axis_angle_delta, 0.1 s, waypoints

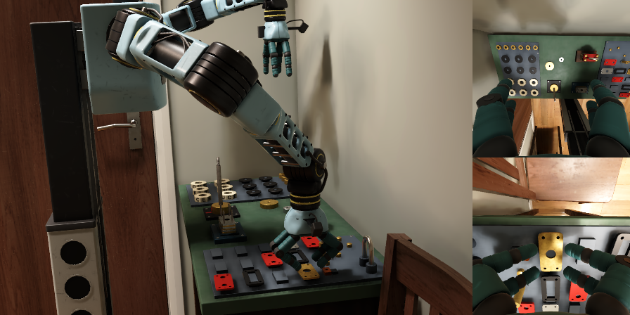R 378 -300 824, 0 0 -100, -100 -2 0, 32, tips 19 -24 109, 19 24 109, -19 24 109, -19 -24 109. L 441 215 1193, 0 0 -100, 0 -100 0, 112, tips 19 66 131, 19 -66 131, -19 -66 131, -19 66 131. Base. Camera 99 -1387 1305, 13 97 -21, 99 -14 -5

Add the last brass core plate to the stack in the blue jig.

right position: 0.0 0.1 -1.0; rotation: 0.27 -0.91 0.32 0.1; gripper: 3.2; thumb: 0.0 0.0 0.0; index: 0.0 0.0 0.0; middle: 0.0 0.0 0.0; ring: 0.0 0.0 0.0
left position: 0.0 0.1 0.0; rotation: -0.28 -0.89 0.35 0.1
base: 0.0 0.0 0.0
